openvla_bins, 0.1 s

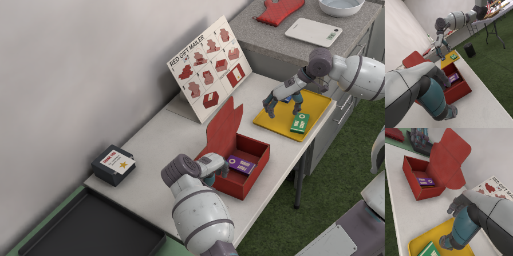R 354 -62 1787, 7 66 74, -100 8 3, 69, tips 22 13 153, 30 102 154, 5 103 154. L 79 180 1526, 17 60 78, -50 74 -45, 59, tips 21 -18 153, 30 -98 154, 6 -98 155. Base. Camera 1338, -8 -72 -69

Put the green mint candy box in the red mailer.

139 126 136 129 137 137 149 128 128 128 128 128 128 128 128 128 128 128 128 128 128 128 128 128 128 128 128 128 128 128 128 128 128 128 128
